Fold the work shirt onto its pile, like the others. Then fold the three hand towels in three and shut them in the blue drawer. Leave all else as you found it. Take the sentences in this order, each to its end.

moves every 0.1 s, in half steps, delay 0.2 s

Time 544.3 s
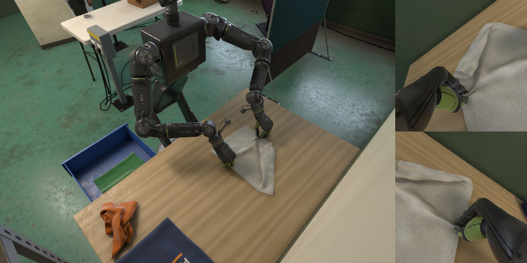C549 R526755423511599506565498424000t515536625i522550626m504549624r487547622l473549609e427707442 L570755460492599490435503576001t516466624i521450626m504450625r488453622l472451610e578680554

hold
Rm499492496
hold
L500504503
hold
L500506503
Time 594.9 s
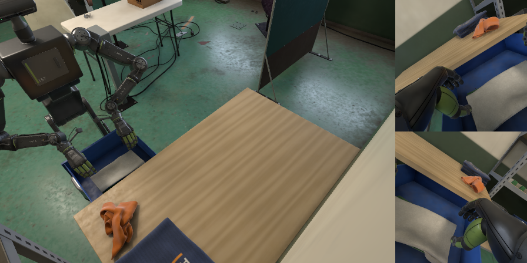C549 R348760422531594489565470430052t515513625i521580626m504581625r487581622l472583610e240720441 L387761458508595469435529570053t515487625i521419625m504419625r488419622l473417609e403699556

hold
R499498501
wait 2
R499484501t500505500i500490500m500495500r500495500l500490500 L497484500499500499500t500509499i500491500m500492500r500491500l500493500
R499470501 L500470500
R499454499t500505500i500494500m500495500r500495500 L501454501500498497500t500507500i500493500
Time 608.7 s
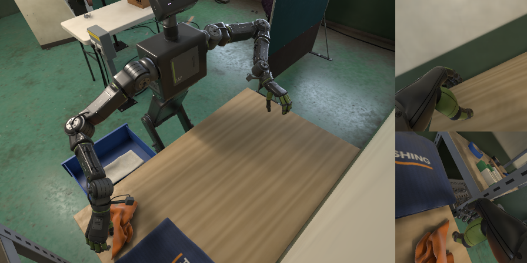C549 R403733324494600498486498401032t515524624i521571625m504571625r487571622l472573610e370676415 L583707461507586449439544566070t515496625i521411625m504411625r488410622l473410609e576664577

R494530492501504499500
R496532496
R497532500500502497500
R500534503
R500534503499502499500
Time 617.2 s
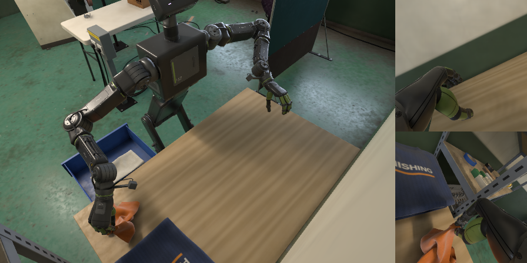C549 R407723332497599490487490401000t514533624i521548625m507549626r487547622l473549609e365678423 L583707461507586449439544566070t515496625i521411625m504411625r488410622l473410609e576664577

hold
R500486506
R503474511497498500500
R503464517494496500500
R505456518493494499500
R508450521493494499500
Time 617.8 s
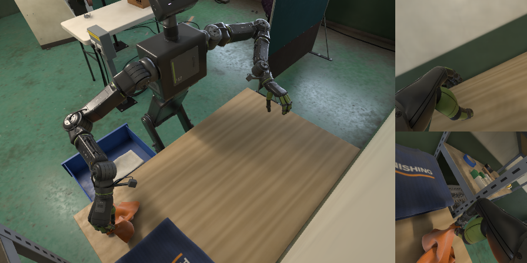C549 R407721333497599490487489401000t514533624i521548625m507549626r487547622l473549609e365678423 L583707461507586449439544566070t515496625i521411625m504411625r488410622l473410609e576664577

R511446524492494500500
R512446522492496500500e493500510
R512448522492496500500e495498509
R515448522493494499500e496500507
R515448522493494499500
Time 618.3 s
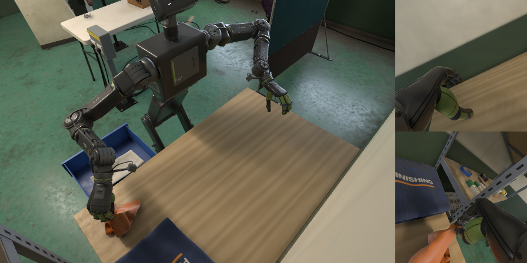C549 R409708338498598482492482402000t514533624i521548625m507549626r487547622l473549609e363681427 L583707461507586449439544566070t515496625i521411625m504411625r488410622l473410609e576664577

R515450522492494500500
R516450523492494500500
R516450523493494499500
R518450522493494499500
R519452523492494500500
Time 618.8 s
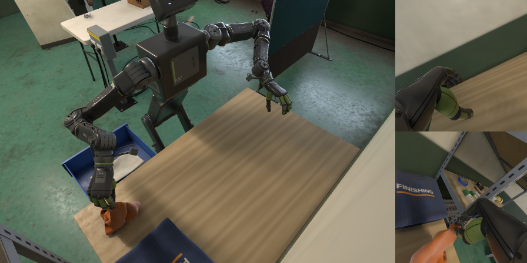C549 R413695343499597474497474403000t514534624i521549625m507549626r487547622l473549609e362681429 L583707461507586449439544566070t515496625i521411625m504411625r488410622l473410609e576664577

R519452523492494500500
R519452523493494499500e500486492
R521454522493494499500
R522454523493494499500i497480490
R522454523493492499500
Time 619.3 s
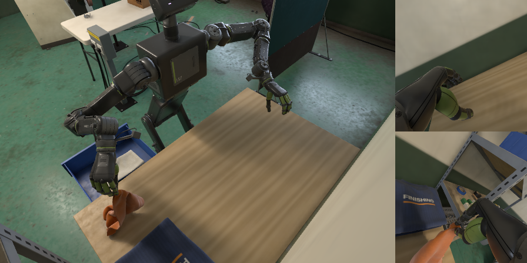C549 R418682348501595467502467405000t514534624i521549625m507549627r487547622l473549609e363680428 L583707461507586449439544566070t515496625i521411625m504411625r488410622l473410609e576664577

R525454523491490497500
R525454523491492497500m498488493
R528452523491492497500
R531452523491490497500
R531454523493490496500t505534484
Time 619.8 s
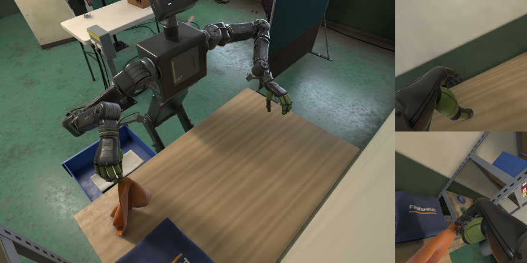C549 R425670354505592461508460409000t515534624i522549625m506549627r487547622l473549609e363678424 L583707461507586449439544566070t515496625i521411625m504411625r488410622l473410609e576664577

R531454523493492496500
R531456523493492496500
R532456524491492497500
R535458524491490497500
R535458524491490497500
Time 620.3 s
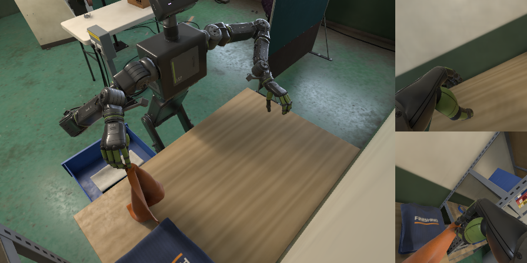C549 R434658359511588455514453413000t515535624i522549625m504547626r487547622l473549609e365672419 L583707461507586449439544566070t515496625i521411625m504411625r488410622l473410609e576664577

R535462524494492497500
R536464523493492496500
R536466523491490497500
R536466523491490497500
R536470523493492496500
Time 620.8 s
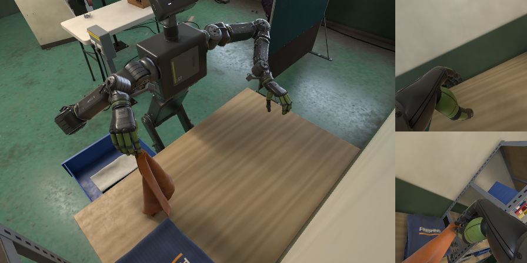C549 R443647365517585449520447418000t515535624i522550625m504547626r487547622l473549609e367662414 L583707461507586449439544566070t515496625i521411625m504411625r488410622l473410609e576664577

R533474523493492496500
R520484516
hold
hold
hold
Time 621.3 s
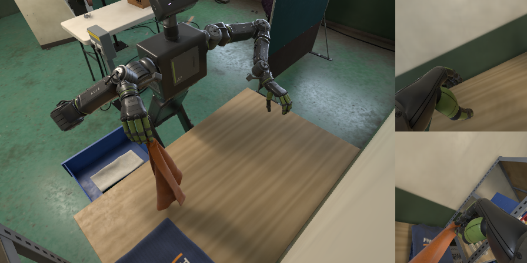C549 R452641370522581446524441423000t515535624i522550625m504547626r487547622l473549609e369654411 L583707461507586449439544566070t515496625i521411625m504411625r488410622l473410609e576664577

R499498501
hold
hold
R502496504499498501500
R515488511497496500500
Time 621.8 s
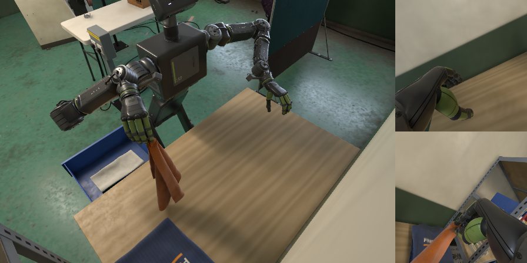C549 R453641370523581446524441423000t515535624i522550625m504547626r487547622l473549609e369654411 L583707461507586449439544566070t515496625i521411625m504411625r488410622l473410609e576664577

R532480519496492496500
R540476521496490496500
R543476521496490496500
R546476521496490496500
R546478518496490496500
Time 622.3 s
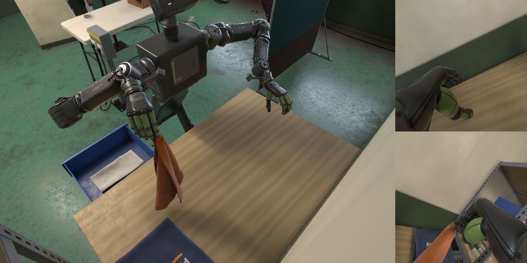C549 R458638373526579445527439425000t515535624i522550625m504547626r487547622l473549609e370648410 L583707461507586449439544566070t515496625i521411625m504411625r488410622l473410609e576664577

R546478518494490495500
R547478520494490495500e524460489
R549480518496488496500
R552480518496488496500
R550482519496490496500
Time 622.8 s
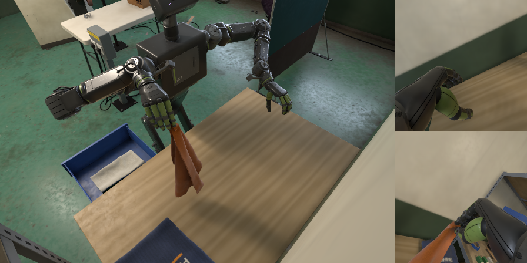C549 R472632377534576444531435431000t515535624i522550626m504547626r487547622l473549609e375635407 L583707461507586449439544566070t515496625i521411625m504411625r488410622l473410609e576664577

R550484519496490496500
R549484518494490495500
R549486518494490495500
R549488521496490496500
R549488521496490496500
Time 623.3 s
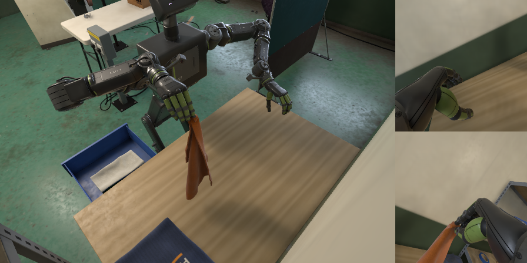C549 R486627381542572445535431437000t515535624i522550626m504547626r487547622l473549609e384624405 L583707461507586449439544566070t515496625i521411625m504411625r488410622l473410609e576664577

R549490521496488496500e536478490
R547494522494488495500
R546496524497490494500
R546496524498492496500
R546496524497492497500
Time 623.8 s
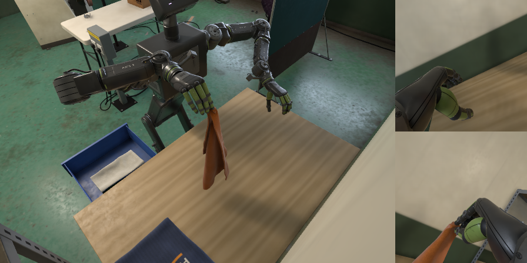C549 R500625386550568446538427443000t515535624i522550626m504547626r487547622l473549609e393616403 L583707461507586449439544566070t515496625i521411625m504411625r488410622l473410609e576664577

R545498525497492497500
R545496525498492496500
R545498525498492496500
R546496527497492497500e548486496
R545498528497492497500
